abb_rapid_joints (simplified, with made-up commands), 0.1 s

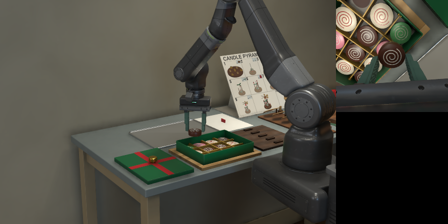R joints -25 45 93 0 42 63, 519 137 90, 0 0 -100, 61 79 0, 49. Torso joints 536. Base. Camera -1036 982 685, 87 -41 -29, -43 -90 -1
MoveAbsJ [-24.5,45.1,92.9,-0.3,41.9,62.7], v10, fine, tool0;
g_MoveTo 49.3;
Set_torso [535.8];
Set_base [0.0,0.0,0.0];

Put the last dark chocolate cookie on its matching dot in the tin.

MoveAbsJ [-28.2,41.9,100.6,-0.1,37.7,66.3], v400, fine, tool0;
g_MoveTo 47.5;
Set_base [-0.2,-0.1,0.0];
